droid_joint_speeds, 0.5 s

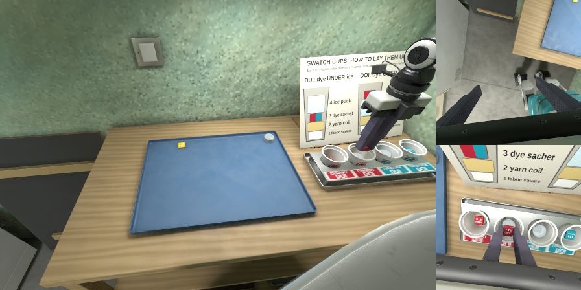R joints 66 99 -68 88 94 -88 11, 314 -626 95, 0 0 -100, -37 -93 0, 23. L joints -8 140 42 92 -36 106 -145, 342 279 426, 0 0 -100, 0 -100 0, 128. Torso joints 378. Base. Head -28 43. Camera 143 -39 492, 65 -34 -68, -47 -88 0

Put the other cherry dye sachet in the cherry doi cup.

[-0.03, 0.00, -0.04, 0.00, 0.01, 0.07, 0.00, 0.76, 0.00, 0.00, 0.00, 0.00, 0.00, 0.00, 0.00, 0.00, 0.000, 0.000, 0.000, 0.000, 0.00, 0.00]
